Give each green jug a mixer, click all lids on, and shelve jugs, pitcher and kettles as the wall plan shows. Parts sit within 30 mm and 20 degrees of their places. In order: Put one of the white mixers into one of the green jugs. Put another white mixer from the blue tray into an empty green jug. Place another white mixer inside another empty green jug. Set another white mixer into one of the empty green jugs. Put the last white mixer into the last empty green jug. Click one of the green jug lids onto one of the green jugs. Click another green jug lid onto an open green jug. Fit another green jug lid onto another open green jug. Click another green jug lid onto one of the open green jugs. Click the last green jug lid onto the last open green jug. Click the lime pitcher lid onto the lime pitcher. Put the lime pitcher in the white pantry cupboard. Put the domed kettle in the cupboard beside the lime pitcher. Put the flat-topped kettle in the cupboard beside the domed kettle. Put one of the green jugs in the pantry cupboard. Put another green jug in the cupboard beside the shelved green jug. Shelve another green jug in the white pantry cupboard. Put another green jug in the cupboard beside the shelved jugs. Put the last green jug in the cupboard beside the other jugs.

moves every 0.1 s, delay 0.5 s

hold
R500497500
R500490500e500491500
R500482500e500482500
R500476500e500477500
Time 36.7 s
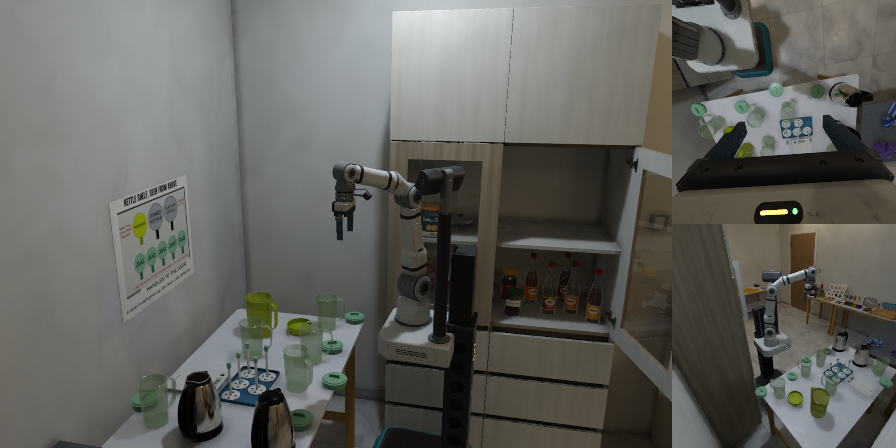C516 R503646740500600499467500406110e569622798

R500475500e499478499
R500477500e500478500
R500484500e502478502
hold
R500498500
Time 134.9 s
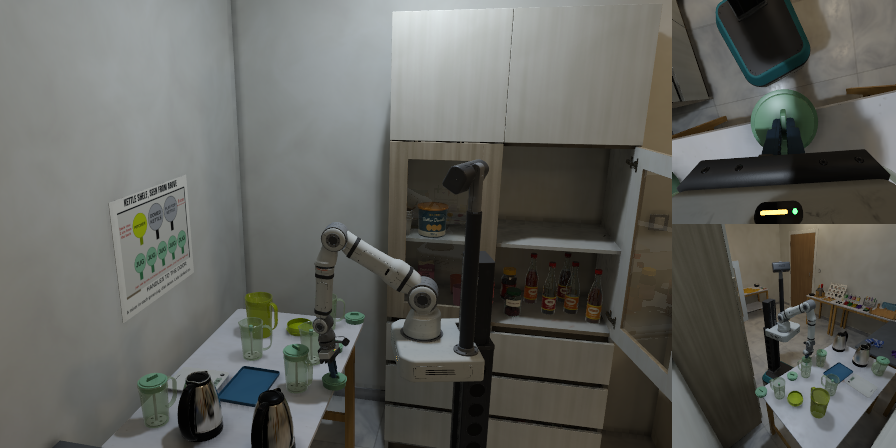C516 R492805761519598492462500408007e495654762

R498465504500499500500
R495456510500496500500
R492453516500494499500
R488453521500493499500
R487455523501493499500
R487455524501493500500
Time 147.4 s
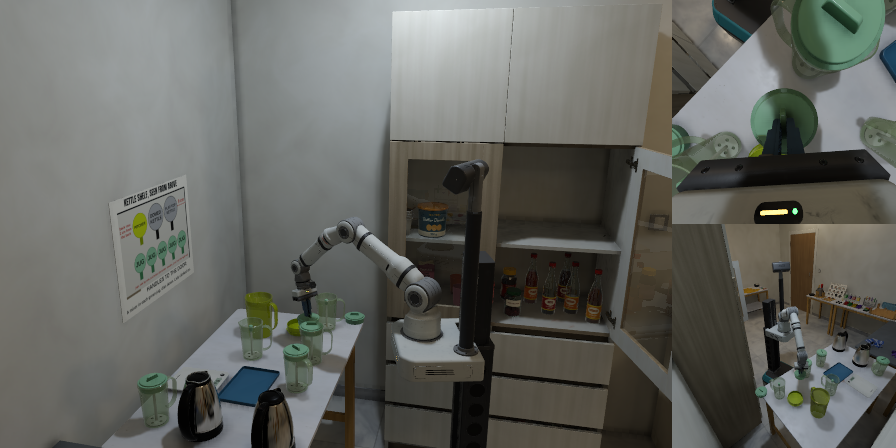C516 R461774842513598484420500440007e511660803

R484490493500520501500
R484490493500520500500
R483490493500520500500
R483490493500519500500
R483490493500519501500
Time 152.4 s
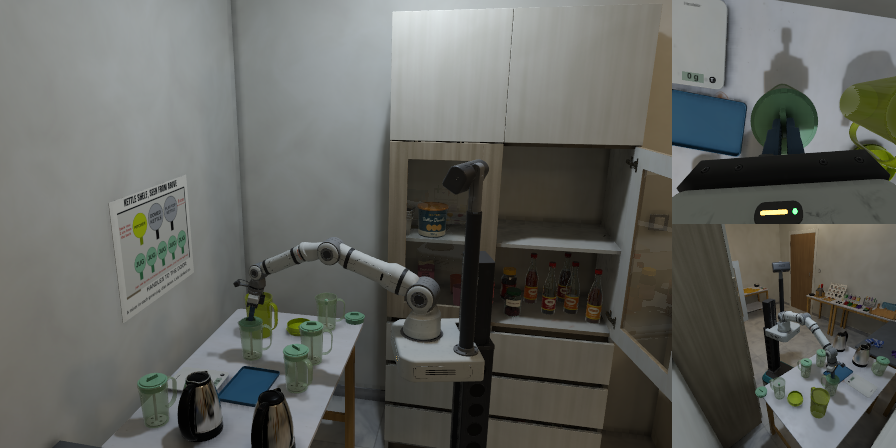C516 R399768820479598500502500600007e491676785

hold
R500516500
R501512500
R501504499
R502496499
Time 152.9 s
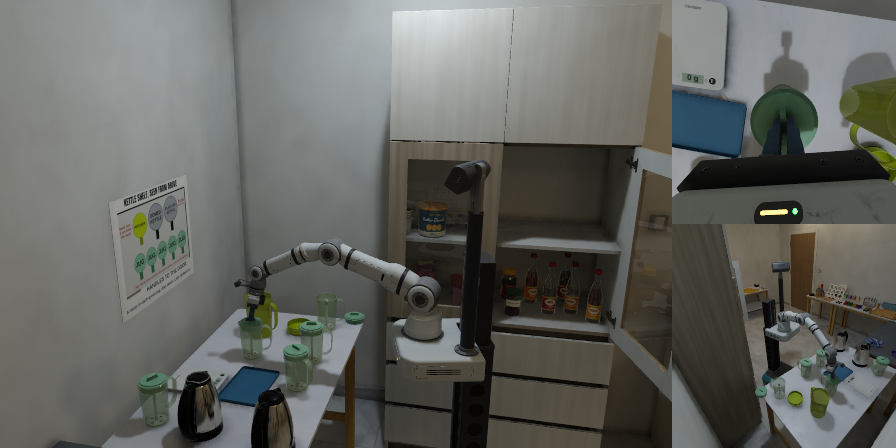C516 R399769820477597501502500600007e491677785

R502491500
R502488500
hold
R500497500
hold
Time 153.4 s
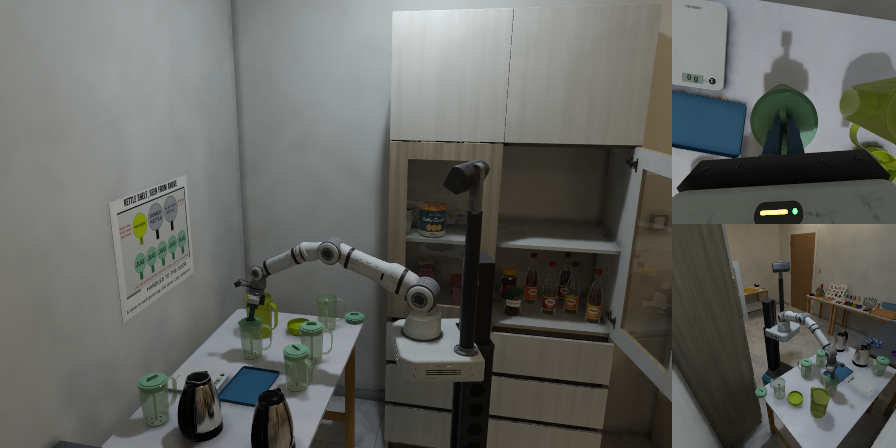C516 R399769820478597501502500600007e491676785

hold
hold
hold
R500503500
R500506500
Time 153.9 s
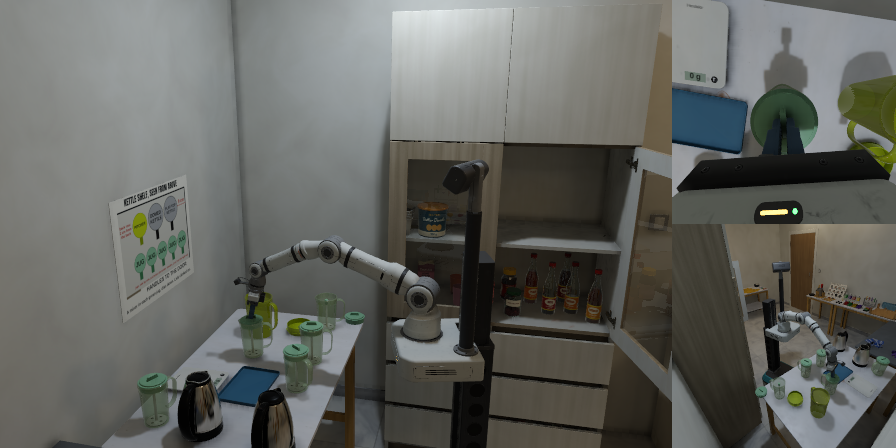C516 R399766820479598500502500600007e492674785

R500508500
R500507500500500500527
R501505500
hold
hold
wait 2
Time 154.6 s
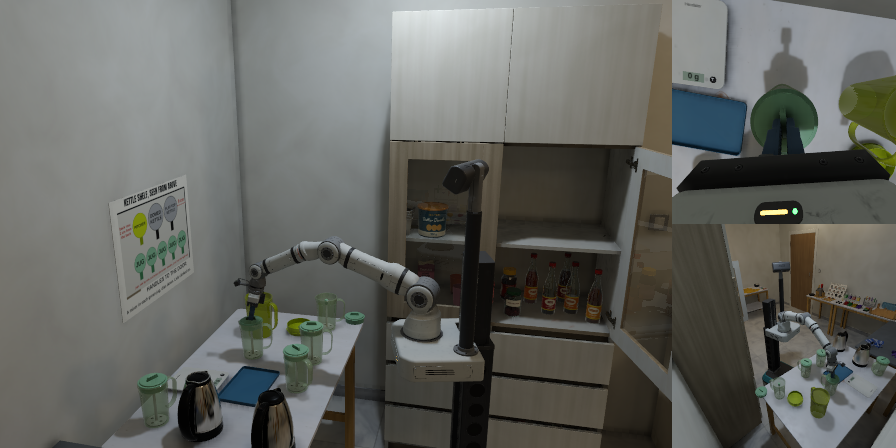C516 R399768820479598500502500600007e491676785

hold
hold
R500495499
R501487500
R507475504
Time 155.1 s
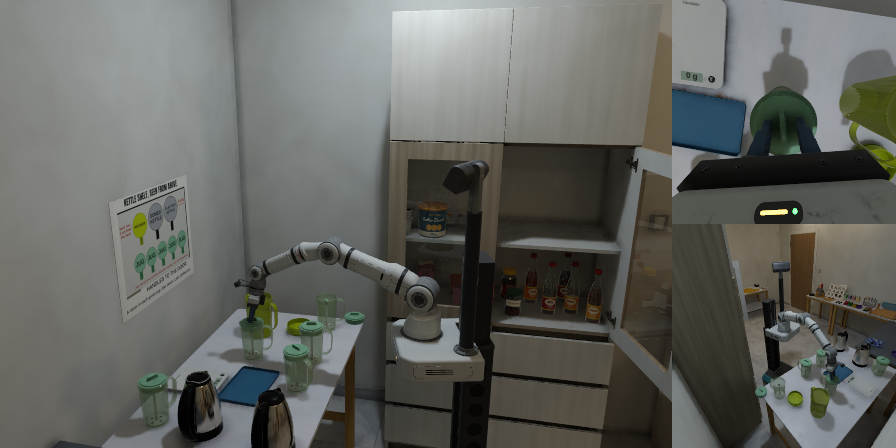C516 R399769820479598501502500600034e491676785

R516469509499499499500
R529475518498497498500
R541489524497496498500
R548498529497496498500
R549499529497496498500
R548500529498496497500
R548501529499497498500
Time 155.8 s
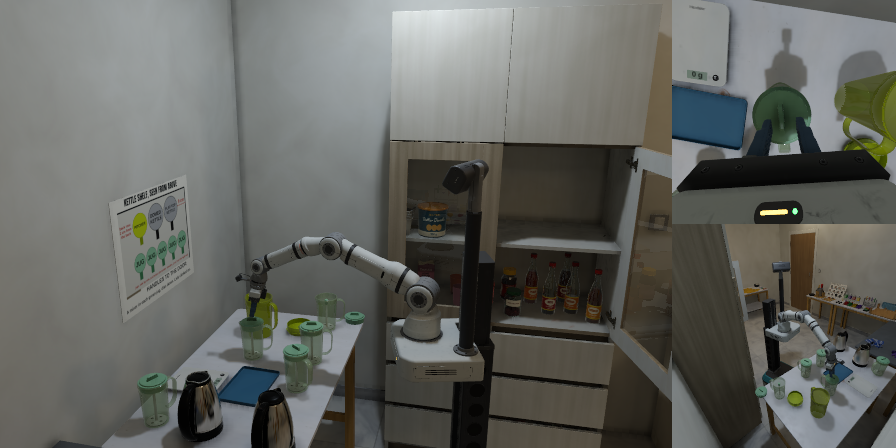C516 R402760822480598500502500600034e494669785

R548502529499497498500
R549501528499498498500
R549502527
R548502527499499499500
R548502527500499499500
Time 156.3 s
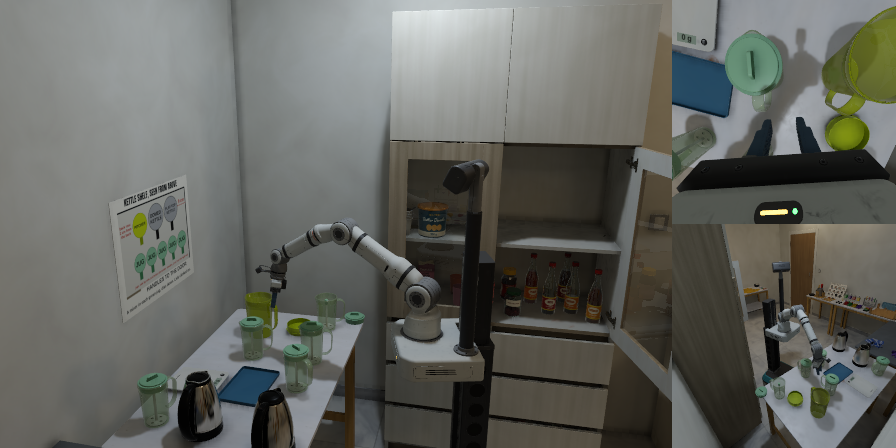C516 R425757836483598494495505600034e505657794

R549502528
R549501527500500498500
R549500527500499498500
R549500528
R549499528501499498500
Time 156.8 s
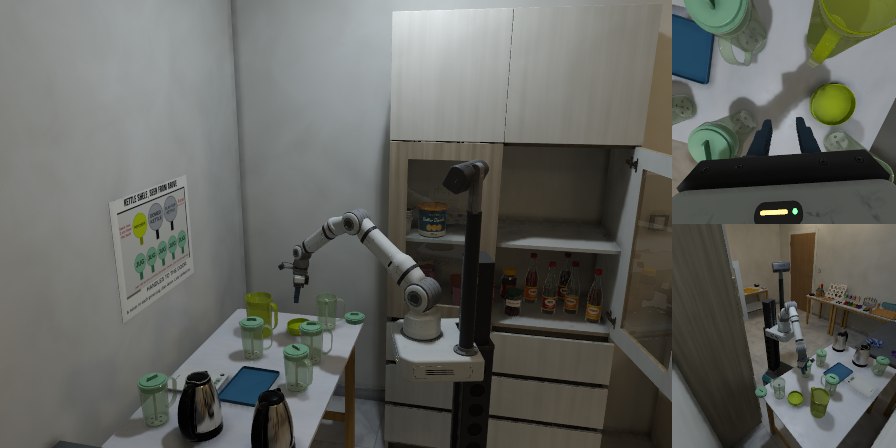C516 R448758849485599492492506599034e517650802

R548500528501499498500
R547502528501498498500
R547505530501499497500
R546509531501500497500
R542516533502501496500
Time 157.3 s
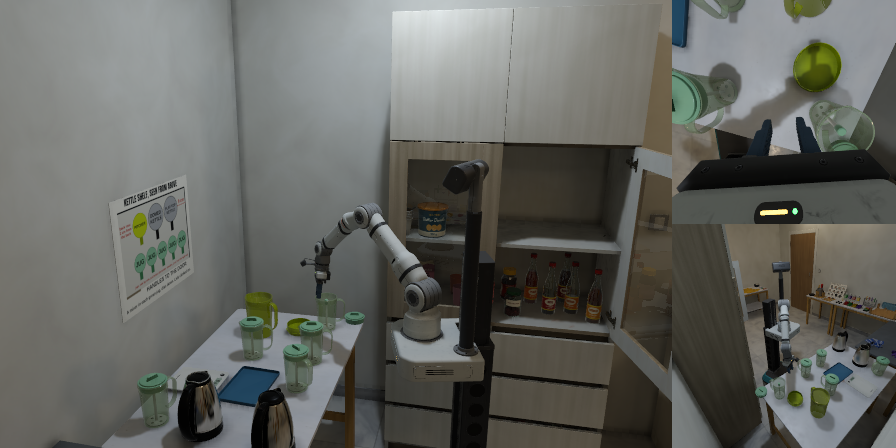C516 R476759864487599492490507599034e530646809

R537522534502502496500
R530530535502504496500
R524536535502505497500
R517541534502505497500
R513542533503505497500
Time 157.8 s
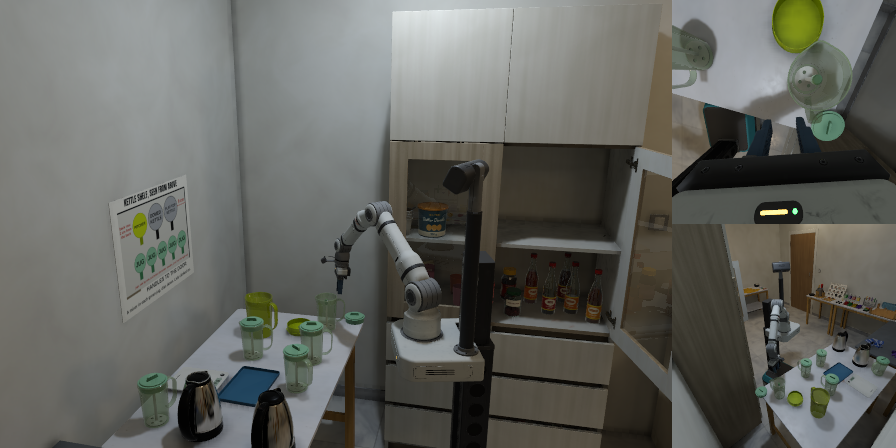C516 R500761879491599494489505599034e541646817

R509541530503504497500
R507537527502503498500
R504527519
R502517512501501500500
R501507505
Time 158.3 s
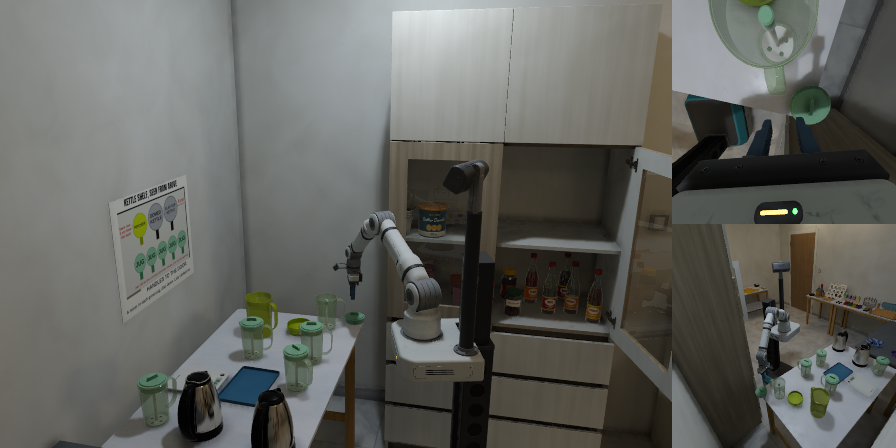C516 R515775895496600496495503600034e545661829

R500502502501500500500
hold
hold
hold
hold
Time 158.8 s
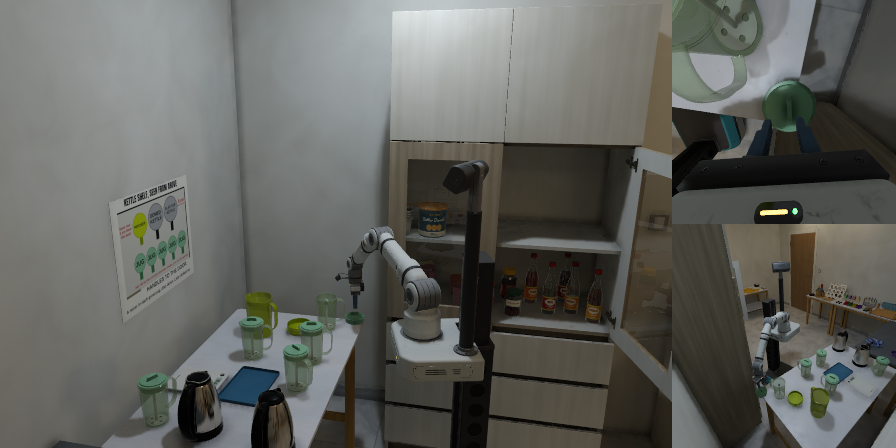C516 R519793909500600499501501600034e545680837

R499505501500502500500
R499510502500503500500
R498519503500503500500
R498524503500503500500
R498523502
R499516501
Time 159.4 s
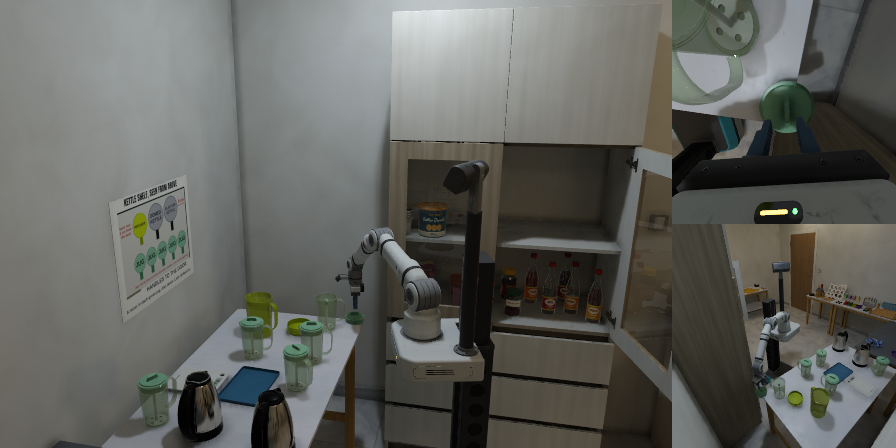C516 R519794909500600500501500600034e545681838

R500507500
hold
hold
R500500500500501500466
hold
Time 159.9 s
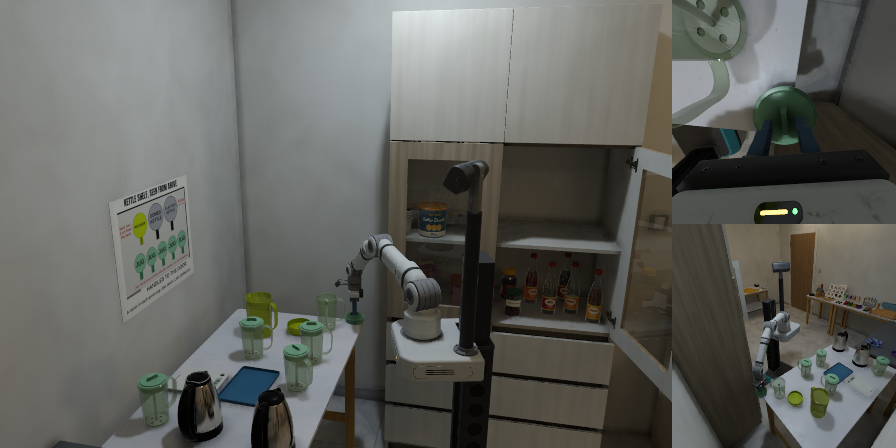C516 R518803910500600500505500600034e544689839

hold
hold
hold
hold
hold
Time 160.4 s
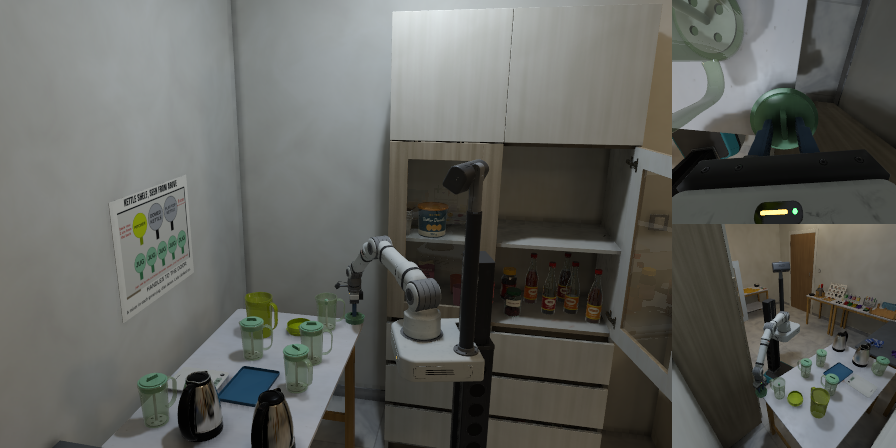C516 R518805910500600500506500600027e544691840

hold
R500494500
R500485500
R500471502
R500460504
R498451509500499499500
R497447512
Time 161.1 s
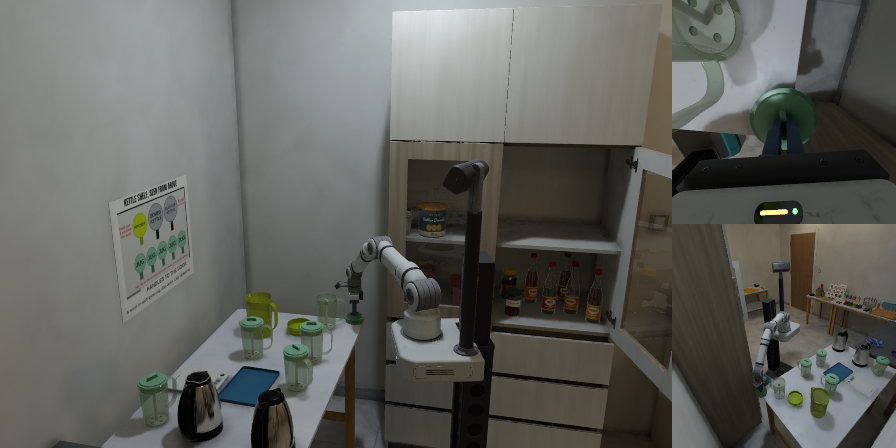C516 R518805910500600500506500600007e544691840

R494445511500499500500
R491446506500499500500
R486448495500497500500
R480452485500496500500
R473460476500496500500
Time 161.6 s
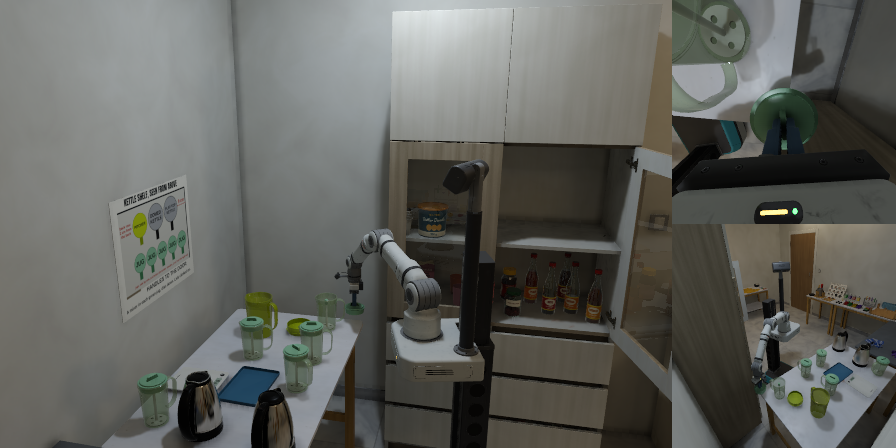C516 R518789912500600500506500600007e545681838

R467469470500496500500
R460481468499495500500
R457488468499495500500
R459492470500495500500
R464491472500496500500
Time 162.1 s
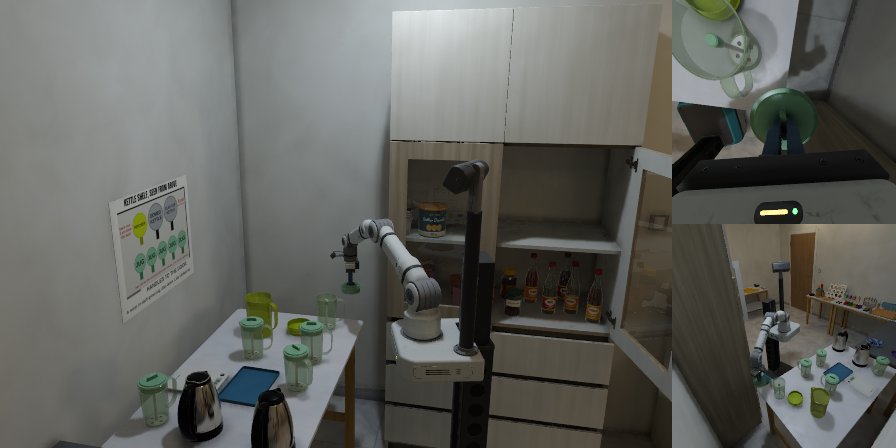C516 R513765914500600500502500600007e544667832

R474493479500497500500
R483495487
hold
R498499498
R500500500
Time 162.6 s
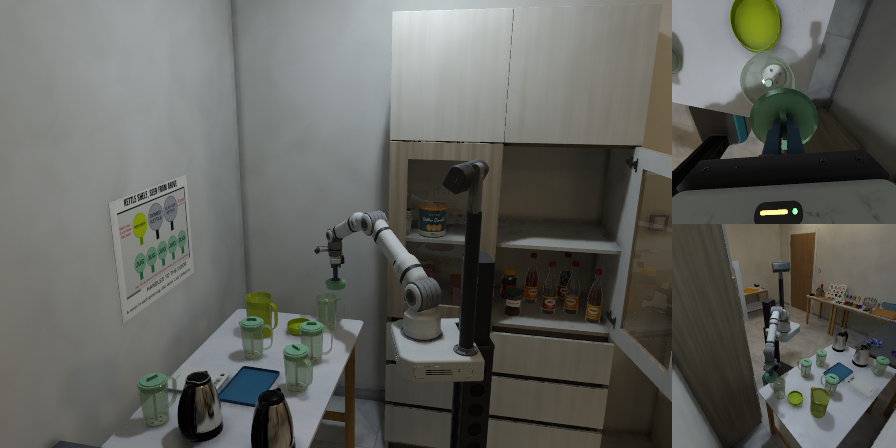C516 R492752897500600500493500600007e535657822

hold
R500501500
R500506500500499498500
R499513500500499495500
R497522500501500491500
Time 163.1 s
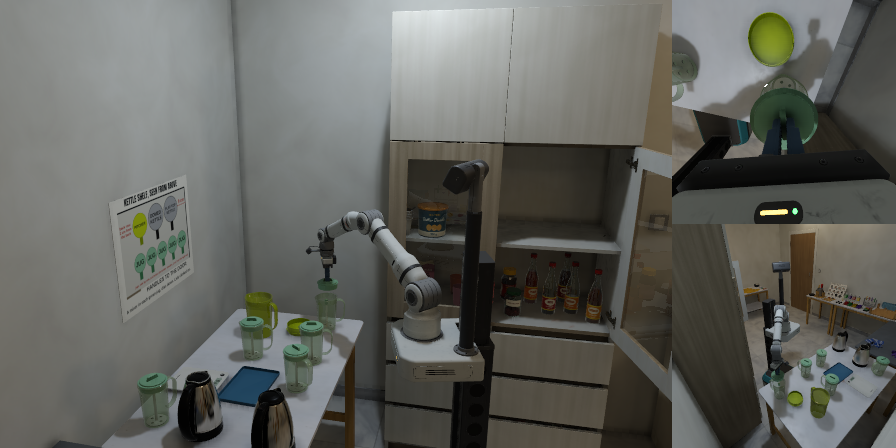C516 R484750891500600500491500600007e531655818

R495528500502500489500
R494527500501500492500
R493521499
R496514500500500504500
R498510500500500509500
R502508500499500511500
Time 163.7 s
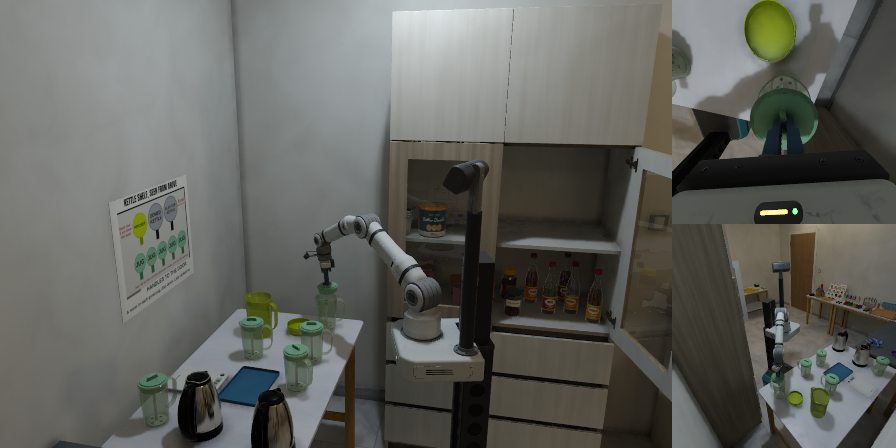C516 R483757891509600501490500600007e528660819

R504510500499500509500
R503515500499500506500
R501517500
R501519500
R500524499
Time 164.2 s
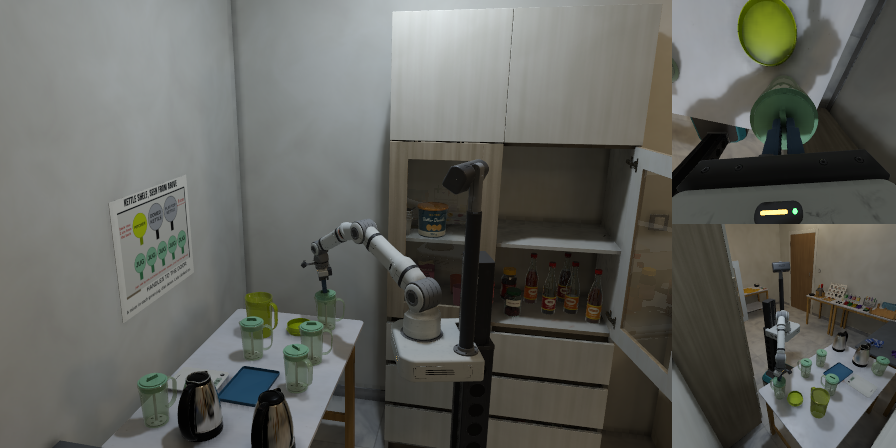C516 R481766891507600501490500599007e525667821

hold
R500522499
hold
R501521500
R501518500
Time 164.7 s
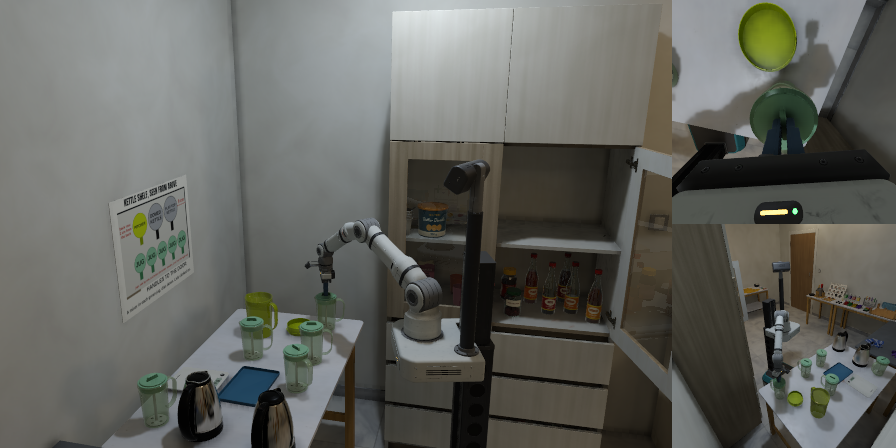C516 R482769891499600501490499599008e527666822

R500513500
R500506499
R501498499
R501493500
R500490500
R500492500
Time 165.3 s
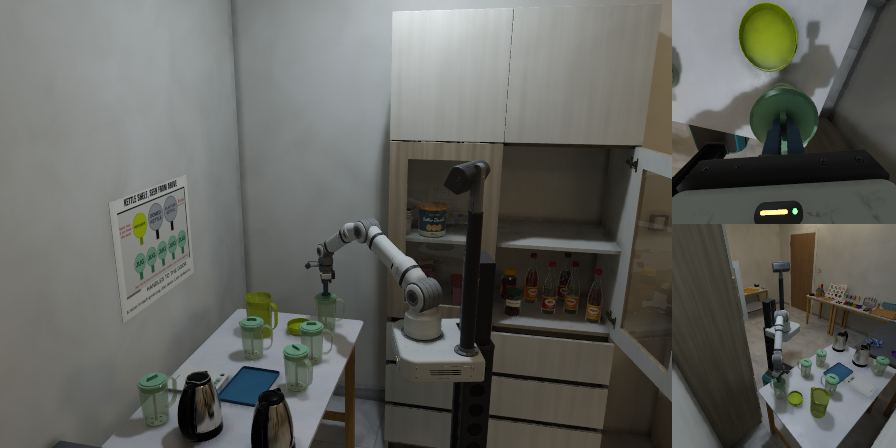C516 R482769891499600500490500600007e527666823

hold
hold
R500503500
R500506500
R500508500
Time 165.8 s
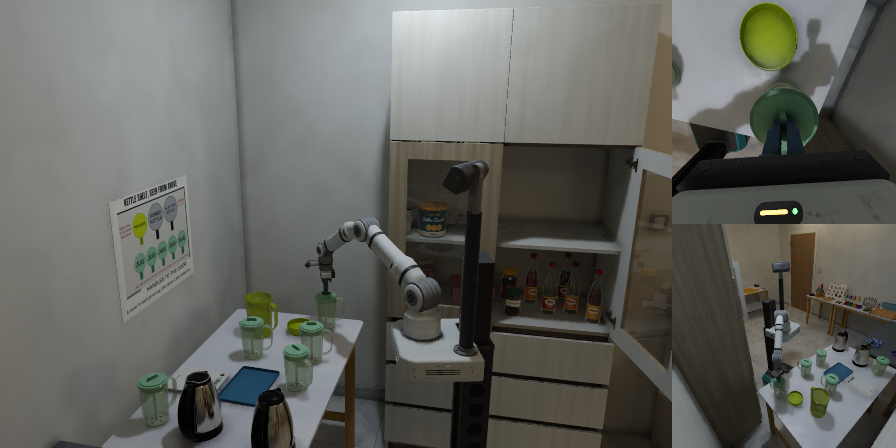C516 R482767891500600500490500600007e528664822

R500507500500500500527
hold
R500503499
hold
hold
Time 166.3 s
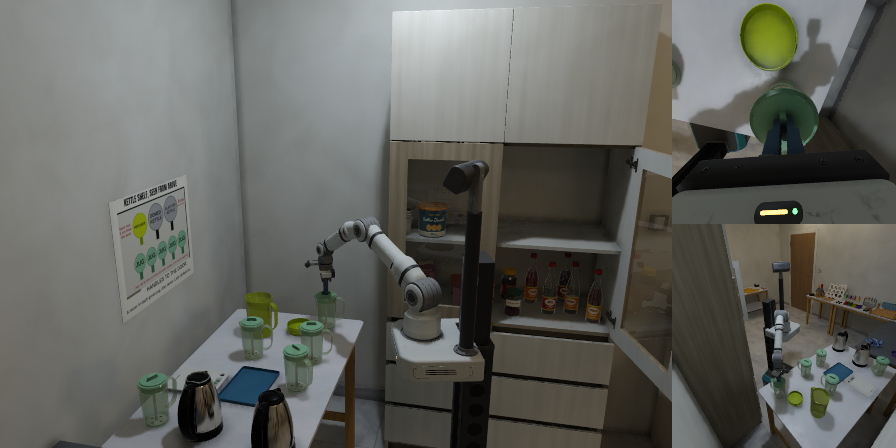C516 R482768891500600500490500600007e528665822

hold
hold
hold
R501496499
R500488499500499499493
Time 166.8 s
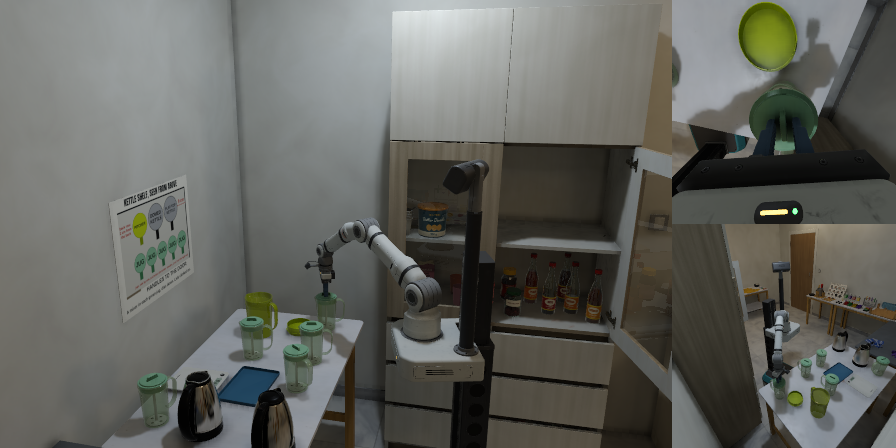C516 R482769891499600500490500600028e527665822

R498475499500496500500
R496468497500491500500
R494475496499486500500
R492487494499482499500
R490496494499480499500
R490496494499480500500
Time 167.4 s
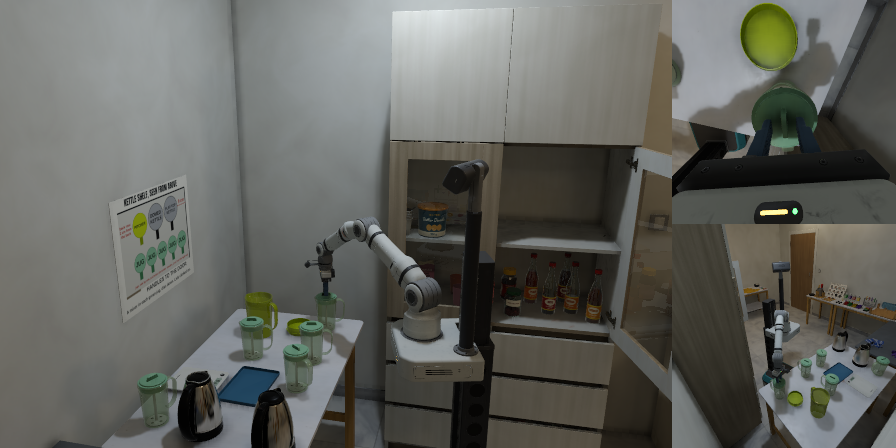C516 R482766891500600500489500599031e528664822

R491497493499480500500
R491498494499480500500
R491499494499480500500
R491499494499480500500
R491499493500480500500
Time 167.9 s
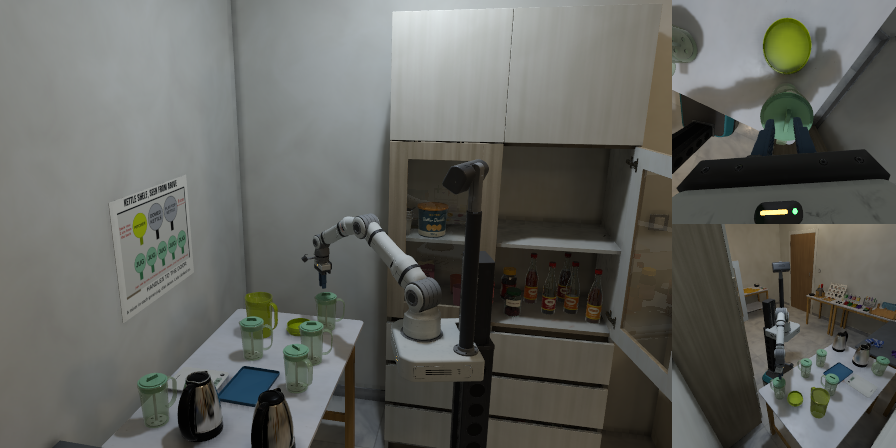C516 R478757888501600499465501594026e527660819

R490500493500480500500
R490502493499480500500
R491503494499480500500
R491503494499480500500
R491503493500480500500
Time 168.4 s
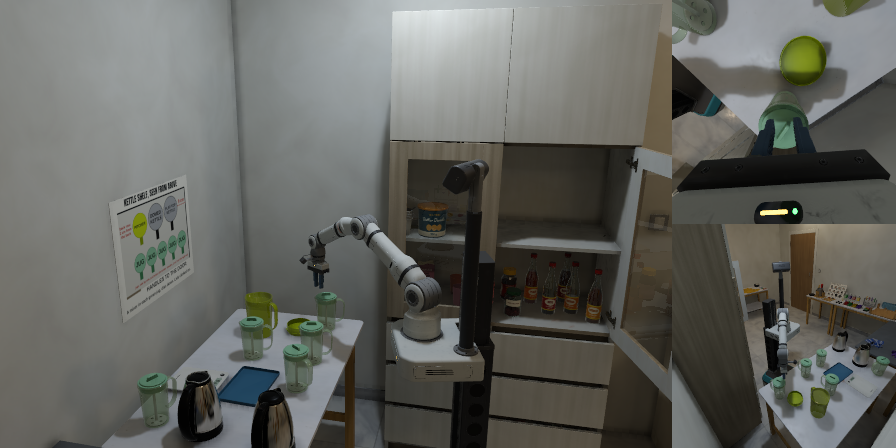C516 R473756885501600498431502573026e525661817

R491505493500480500500
R491506494499480500500
R491507494499480500500
R491509494500480501500
R491510493500480501500
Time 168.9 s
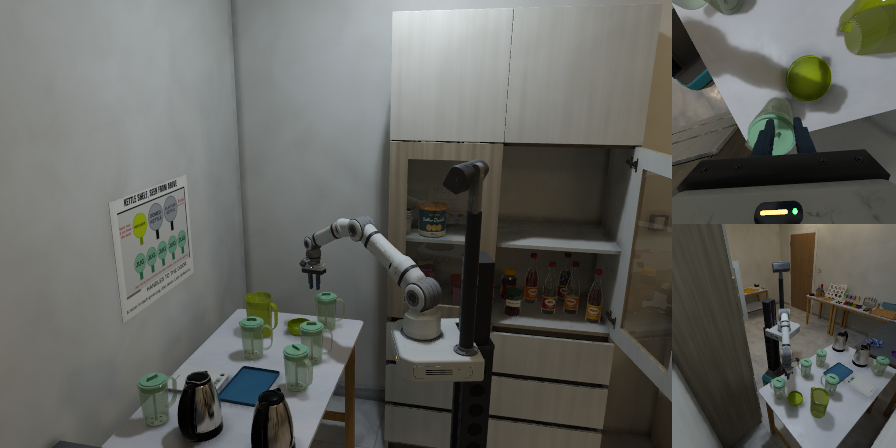C516 R468757881502600498410503543026e522662816

R491511493499481500500
R491511494500481500500
R490512494500480501500
R491513493500480501500
R491515493500480500500
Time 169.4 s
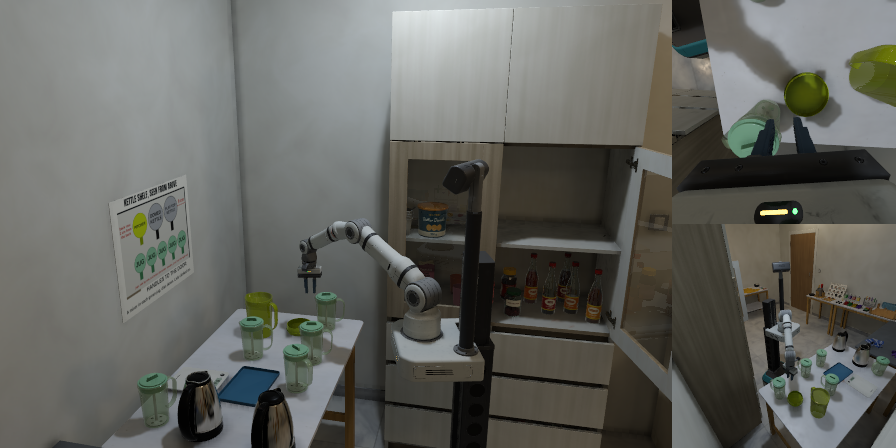C516 R464761878502600498401502512026e519664815

R491516494500480500500
R490517494500480501500
R491518494500480501500
R490518493500480501500
R490519493500480500500
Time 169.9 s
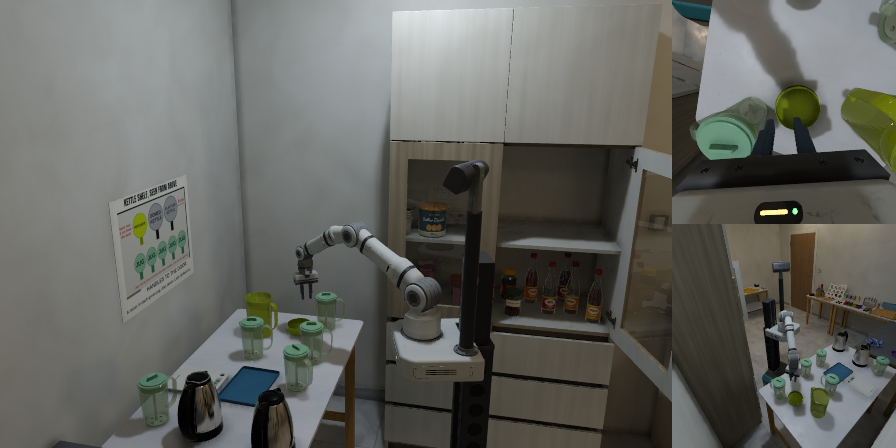C516 R458768875502600498404501473026e515668814

R491520493500480500500
R491521494500480501500
R490521494500480501500
R490521494500480501500
R490522493500480500500
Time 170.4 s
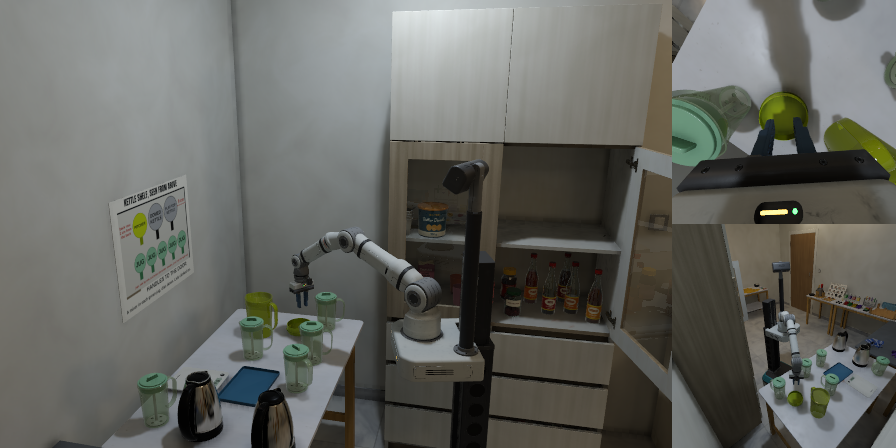C516 R453777871501600499419500441026e512673813

R491522494500481500500
R492520494500483500500
R494515496500487501500
R496509497500491501500
R498504499
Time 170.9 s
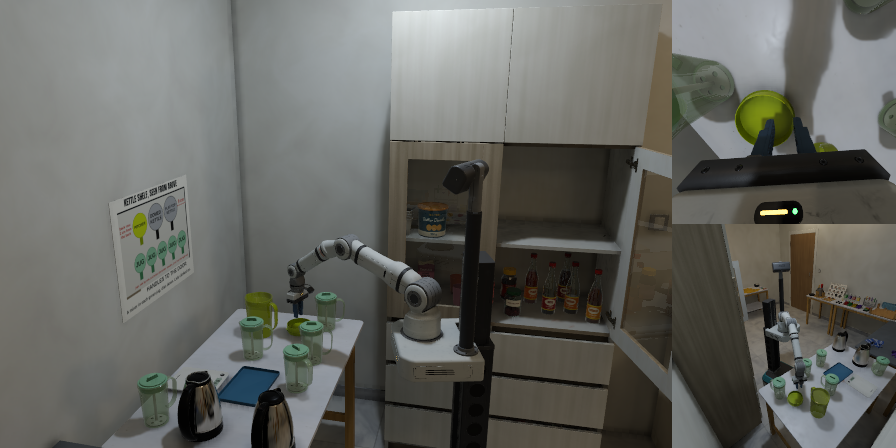C516 R448788868500600499446500416026e508681813

hold
hold
hold
R500505500
R500511501
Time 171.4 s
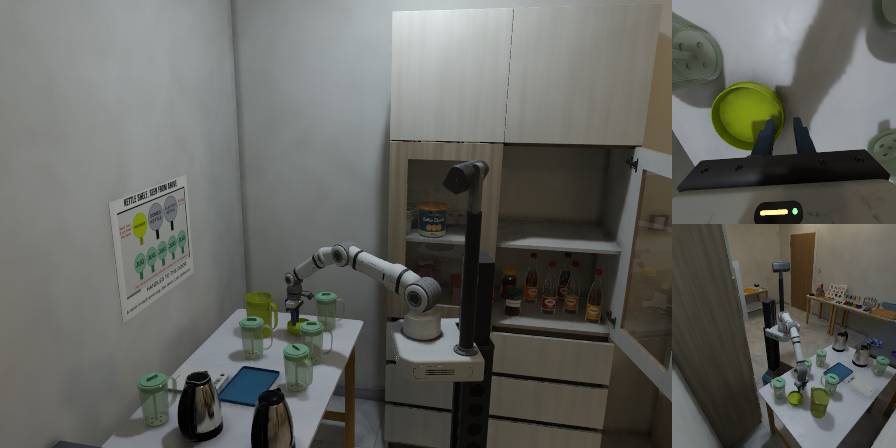C516 R445796866500600500468500405026e505688812

R499521502
R499526503
R499524502
R499516501501500500500
R499507500
hold
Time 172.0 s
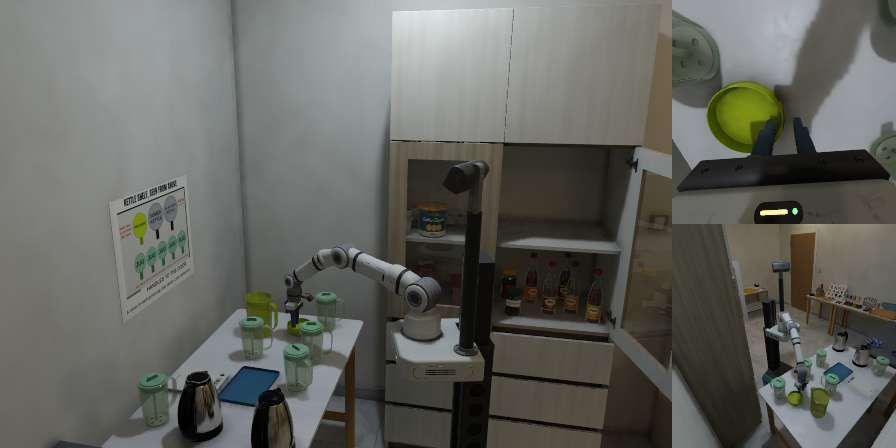C516 R445799866500600500467500405026e504691813

R500500501
R501500500500500500474
R501500500
hold
hold
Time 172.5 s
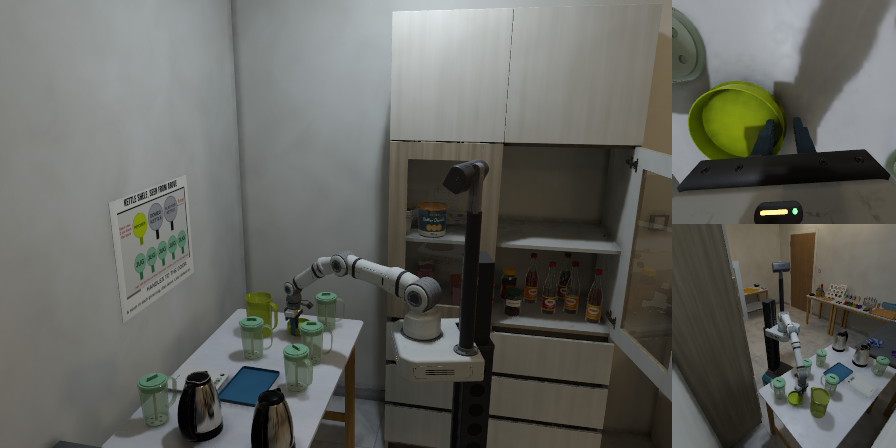C516 R444808867500600500467500405026e503700813

hold
hold
hold
hold
R500493500
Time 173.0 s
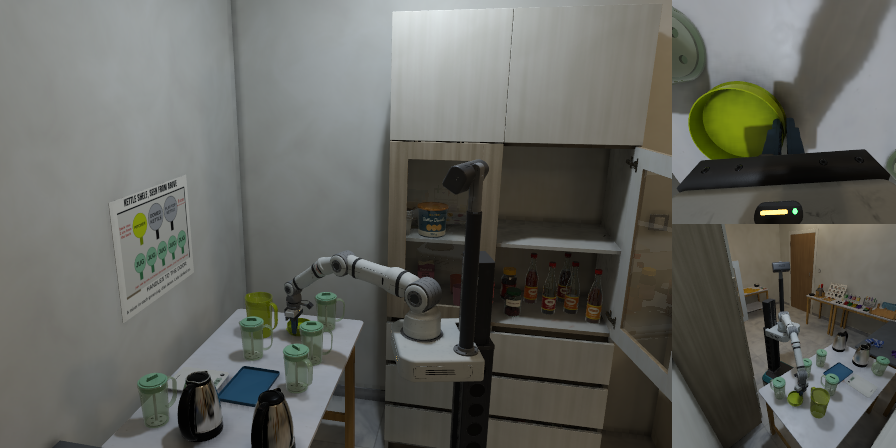C516 R444808867500600500467500405003e503700813

R500485499
R501472494
R503464486
R510468471500502500500
R518478458500503500500
R528486454500504500500
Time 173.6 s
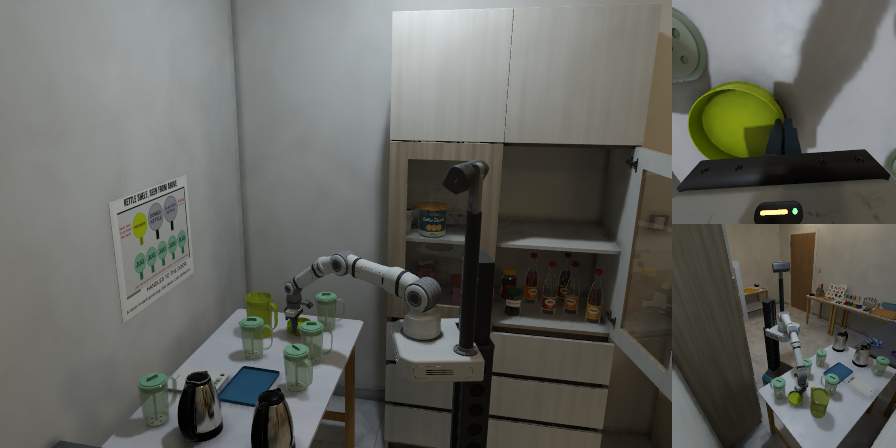C516 R444806867500600500467500405002e504699813

R535487458499506500500
R543485466499510500500
R547483474499513500500
R551491487499515499500
R553503499499516499500
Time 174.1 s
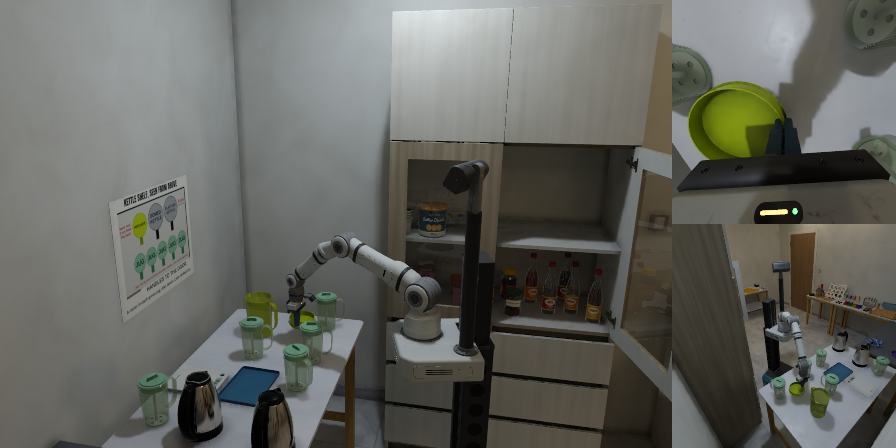C516 R448793856500600501465501406002e505677808

R551516511500516499500
R546522519500515500500
R541521524500514499500
R536515525500513499500
R526509520500509500500
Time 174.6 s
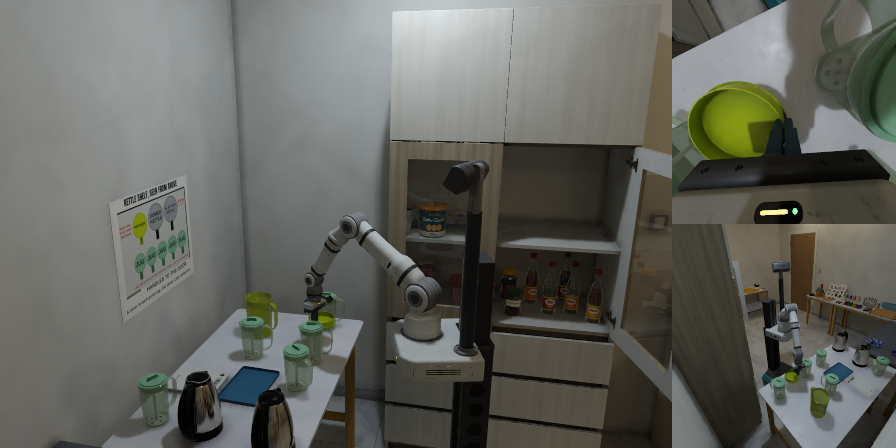C516 R472787841500600500446500416002e514654802

R517506512500505500500
R508503506
R503500502501501500500
R500499500
hold
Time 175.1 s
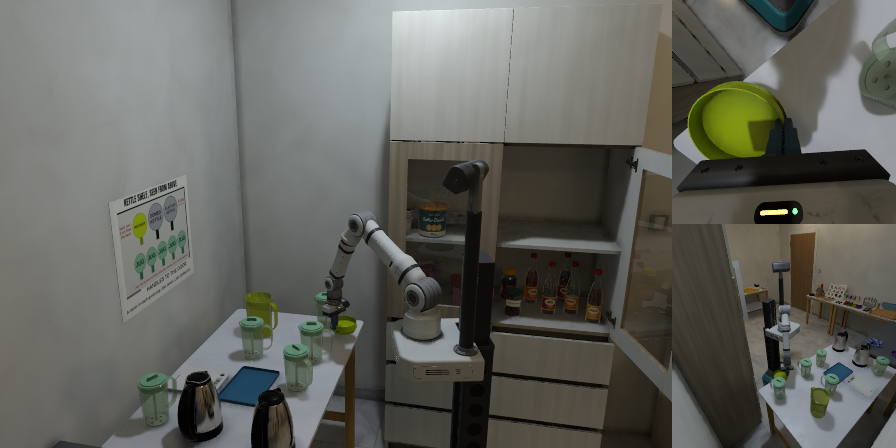C516 R494796851500600500427500432002e523656813

hold
hold
R500505500
R500511501
R500518501
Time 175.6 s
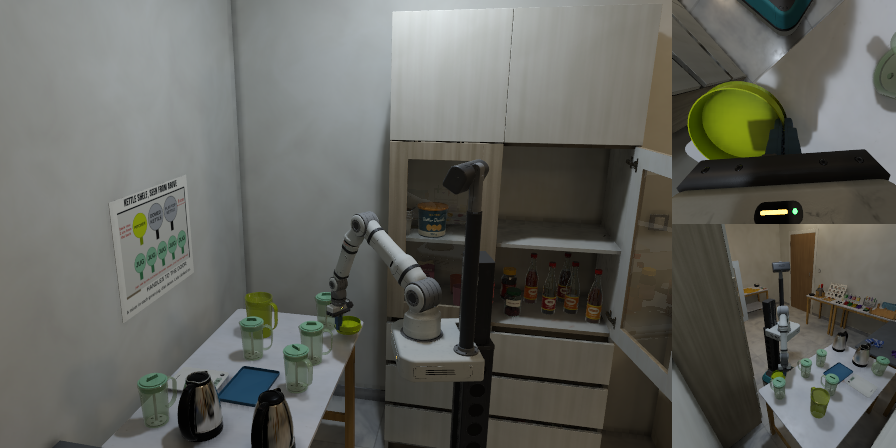C516 R497797853500600500425500434002e526657815

R500522500
R500519499
R500513500500500500524
R500506500
hold
hold
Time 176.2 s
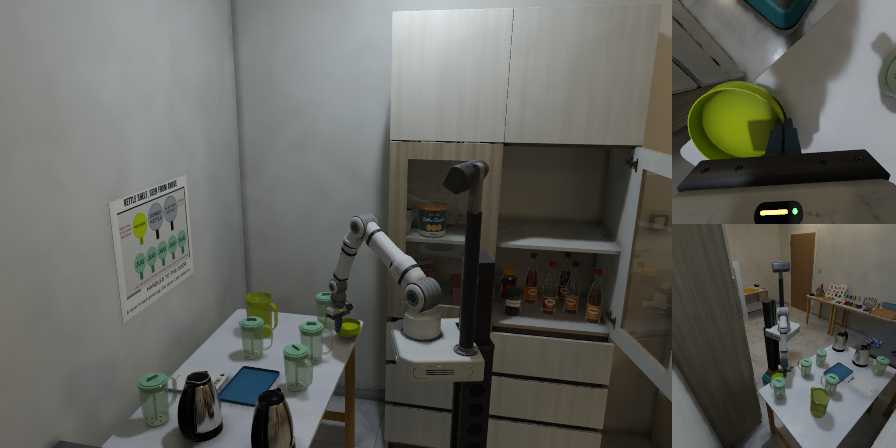C516 R497801853500600500425500434002e524660817

hold
hold
hold
hold
R500493500
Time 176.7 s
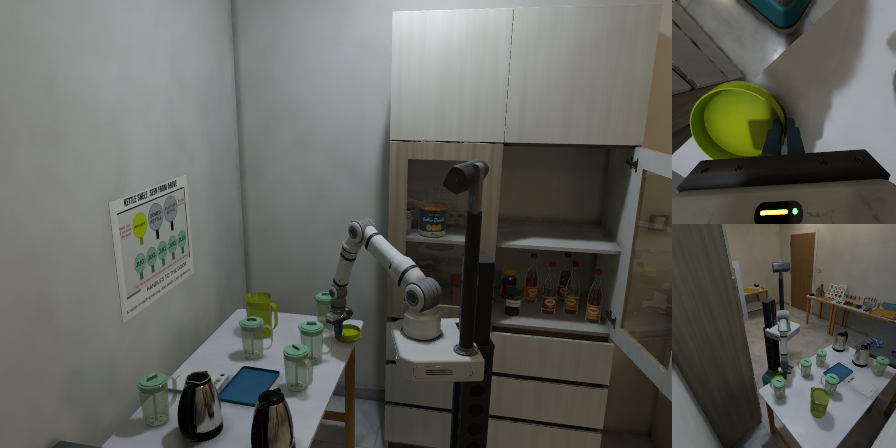C516 R497807853500600500425500434008e523665819

R501485500500500500487
R503472500502501501500
R507464499505502503500
R515472498510505506500
R521486498512507508500
R517496498509505507500
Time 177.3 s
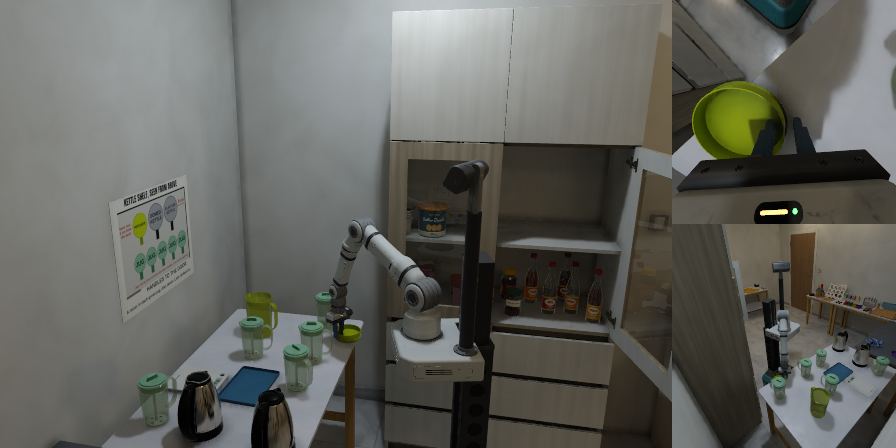C516 R497805853500600500425500434026e523664818

R509498499505503506500
R507500500504502504500
R508500501503502503500
R506500498502502504500
R504500496501502505500
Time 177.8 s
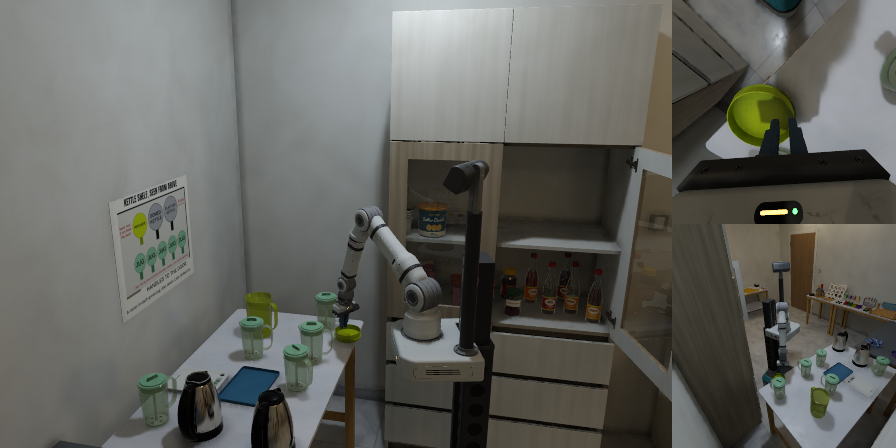C516 R502794853493599512421502439013e530650813

R504499497501502505500
R508499499501503508500
R514498498501504513500
R518498496500504517500
R519497495499504520500
